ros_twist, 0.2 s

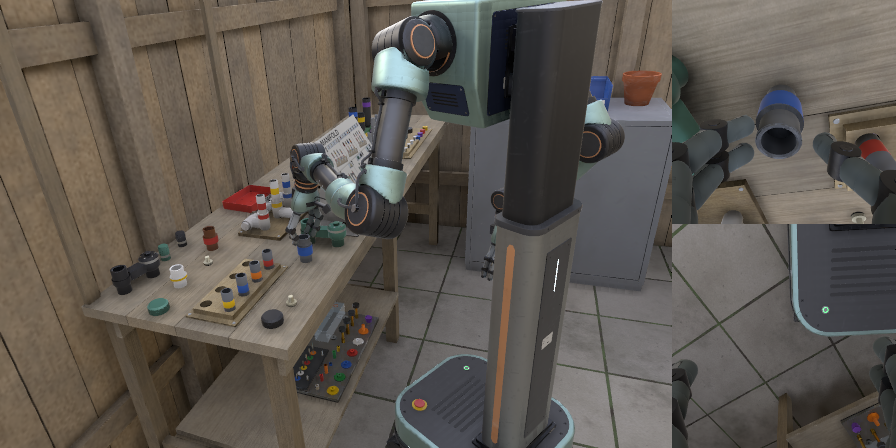R 119 -236 620, 0 0 -100, 0 100 0, 126, tips 0 -75 146, 12 74 147, -12 74 147. L 370 332 861, 21 5 -98, -25 97 0, 44, tips 0 31 146, 12 -30 147, -12 -30 147. Base. Camera -625 957 1451, 72 -54 -43, -63 -78 -8

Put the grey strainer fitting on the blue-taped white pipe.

right_twist: {linear: {x: 0.000, y: 0.000, z: 0.000}, angular: {x: 0.00, y: 0.00, z: 0.00}}
right_gripper: {position: 0.126}
right_thumb: {thumb_x: 0.000, thumb_y: 0.000, thumb_z: 0.000}
right_index: {index_x: 0.000, index_y: 0.000, index_z: 0.000}
right_middle: {middle_x: 0.000, middle_y: 0.000, middle_z: 0.000}
left_twist: {linear: {x: 0.000, y: -0.002, z: -0.039}, angular: {x: 0.01, y: -0.01, z: 0.00}}
left_gripper: {position: 0.033}
left_thumb: {thumb_x: 0.000, thumb_y: -0.012, thumb_z: 0.001}
left_index: {index_x: 0.000, index_y: 0.018, index_z: 0.000}
left_middle: {middle_x: 0.000, middle_y: 0.017, middle_z: 0.000}
cmd_vel: {linear: {x: 0.000, y: 0.000}, angular: {z: 0.00}}
